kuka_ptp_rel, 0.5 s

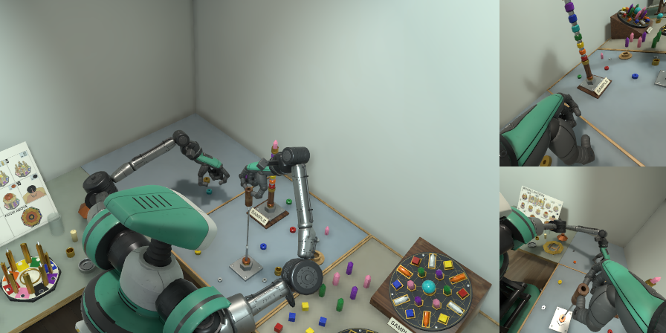R joints 115 18 -48 77 116 -103 -4, 459 8 1104, -31 2 -95, 8 100 0, 9, tips 18 30 106, 18 63 108, 7 44 66, -10 42 59, -21 41 54. L joints 67 68 -32 92 100 -76 -8, 573 316 856, -16 -28 -95, -87 49 1, 23, tips 16 -20 107, 16 -74 108, 6 -44 74, -10 -40 66, -21 -39 59. Torso joints 108. Base. Camera -414 -885 2257, 54 55 -64, 74 -68 4

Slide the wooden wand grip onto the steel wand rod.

R: GRIP(5.6)
L: PTP_REL {A1 4.05, A2 -4.79, A3 -2.24, A4 -22.03, A5 -2.42, A6 0.18, A7 -11.38}
L: GRIP(23.5)
